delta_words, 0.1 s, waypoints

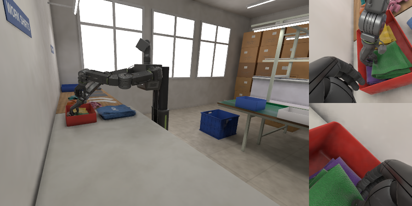R -710 455 1293, 0 100 0, -87 0 -50, 6, tips 11 33 103, 18 50 105, 4 52 106, -11 48 103, -23 48 92. L -556 250 1151, 4 100 -4, 79 -6 -61, 40, tips 13 -13 105, 18 -66 105, 3 -66 105, -11 -66 102, -23 -67 92. Base. Camera 514, 1 24 97, 100 -3 0

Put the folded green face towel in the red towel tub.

R left 3 down 2 near 2 tipnear 1 cw 1 tipleft 2 close 6t502499499i500501499m500501499r500505499l500506500 L right 0 open 1t499499500i500500500m500500500r500500500l500501500 B500499500
